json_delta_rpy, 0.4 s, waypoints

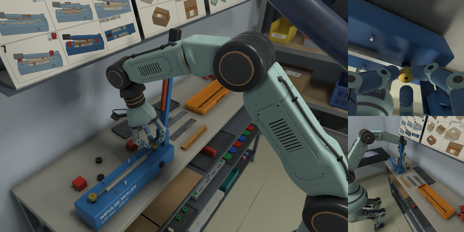R 480 2 936, -27 -12 -96, -8 -99 15, 20, tips 0 -18 145, 15 8 145, -16 10 145. Base. Camera 51 498 1489, 47 -68 -57, -82 -58 1

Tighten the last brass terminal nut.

{"arm": {"position": {"x": -2.3, "y": 3.3, "z": 2.0}, "rotation": {"roll": 0.1, "pitch": 0.0, "yaw": 43.9}, "grip": 0.19, "thumb": {"thumb_x": 0.0, "thumb_y": -4.0, "thumb_z": 1.2}, "index": {"index_x": 4.2, "index_y": 3.1, "index_z": 1.0}, "middle": {"middle_x": -2.8, "middle_y": 0.8, "middle_z": 1.6}}, "base": {"forward": -0.1, "left": 0.2, "turn_left": 0.0}}
